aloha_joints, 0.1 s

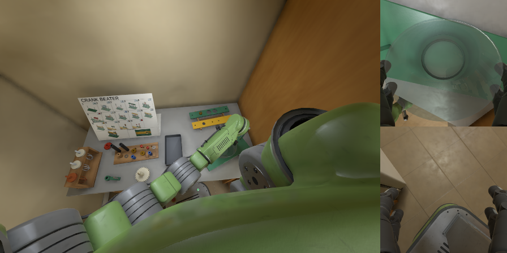R joints 0 -13 -13 20 133 27 82, -171 -260 565, -40 -25 -88, -64 76 8, 126, tips 18 -74 147, 18 74 147, -18 74 147, -18 -74 147. L joints -68 34 14 49 140 119 -41, 286 -312 938, 0 0 -100, 37 -93 0, 126, tips 19 80 142, 18 -82 142, -18 -81 143, -18 82 142. Torso joints 831. Base. Head -20 60. Camera 93 -25 1661, 47 -17 -87, -34 -94 0
[-1.185, 0.586, 0.248, 0.852, 2.441, 2.080, -0.710, 1.00, 0.019, 0.080, 0.142, 0.018, -0.082, 0.142, -0.018, -0.081, 0.143, -0.018, 0.082, 0.142, 0.003, -0.227, -0.229, 0.343, 2.328, 0.463, 1.439, 1.00, 0.018, -0.074, 0.147, 0.018, 0.074, 0.147, -0.018, 0.074, 0.147, -0.018, -0.074, 0.147, 0.831, 0.000, 0.000, 0.000, -0.348, 1.048]

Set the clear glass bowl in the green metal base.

[-1.186, 0.582, 0.249, 0.856, 2.439, 2.078, -0.708, 1.00, 0.019, 0.082, 0.141, 0.018, -0.082, 0.141, -0.018, -0.081, 0.142, -0.018, 0.082, 0.141, 0.003, -0.227, -0.230, 0.343, 2.327, 0.463, 1.439, 1.00, 0.018, -0.074, 0.147, 0.018, 0.074, 0.147, -0.018, 0.074, 0.147, -0.018, -0.074, 0.147, 0.831, 0.000, 0.000, 0.000, -0.348, 1.048]
